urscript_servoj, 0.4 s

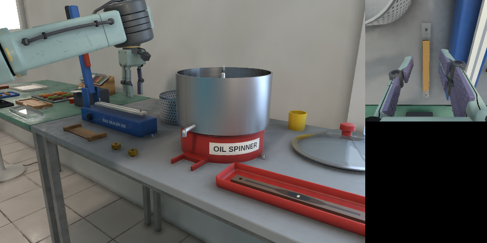R joints 20 103 -90 75 103 -94 -35, 798 194 868, 0 0 -100, -100 0 0, 44. Torso joints 583. Base. Camera 146 -601 1048, 73 63 -29, 65 -76 -2
servoj([0.3406, 1.7979, -1.5660, 1.3058, 1.7922, -1.6332, -0.6027])
rq_move(161)
set_torso([0.583])
set_base([0.000, 0.000, 0.0000])

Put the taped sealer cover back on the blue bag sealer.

servoj([0.2203, 1.7418, -1.6201, 1.2415, 1.7518, -1.5792, -0.5583])
rq_move(165)
set_torso([0.582])
set_base([0.000, 0.000, 0.0001])
